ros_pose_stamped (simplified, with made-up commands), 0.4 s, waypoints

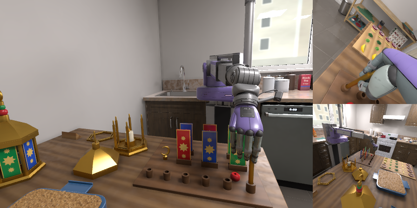R 755 341 966, 0 0 -100, 97 26 0, 2, tips 14 39 121, 21 60 122, 4 52 122, -13 52 119, -28 54 107. Base. Camera 1231 412 1200, -76 -62 -19, -62 78 -6
pose: {position: {x: 0.7548, y: 0.3410, z: 0.9658}, orientation: {x: 0.609, y: 0.793, z: 0.000, w: 0.000}}
gripper: {position: 0.0023}
thumb: {thumb_x: 0.0138, thumb_y: 0.0386, thumb_z: 0.1214}
index: {index_x: 0.0208, index_y: 0.0596, index_z: 0.1221}
middle: {middle_x: 0.0039, middle_y: 0.0523, middle_z: 0.1219}
ring: {ring_x: -0.0127, ring_y: 0.0517, ring_z: 0.1192}
little: {little_x: -0.0281, little_y: 0.0538, little_z: 0.1069}
base: {forward: 0.0000, left: 0.0000, turn_left: 0.000}

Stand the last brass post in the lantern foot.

pose: {position: {x: 0.7613, y: 0.3052, z: 1.0146}, orientation: {x: 0.598, y: 0.801, z: -0.001, w: 0.000}}
gripper: {position: 0.0000}
thumb: {thumb_x: 0.0157, thumb_y: 0.0472, thumb_z: 0.1183}
index: {index_x: 0.0203, index_y: 0.0503, index_z: 0.1194}
middle: {middle_x: 0.0039, middle_y: 0.0521, middle_z: 0.1218}
ring: {ring_x: -0.0127, ring_y: 0.0519, ring_z: 0.1191}
little: {little_x: -0.0280, little_y: 0.0538, little_z: 0.1069}
base: {forward: 0.0000, left: 0.0001, turn_left: 0.000}
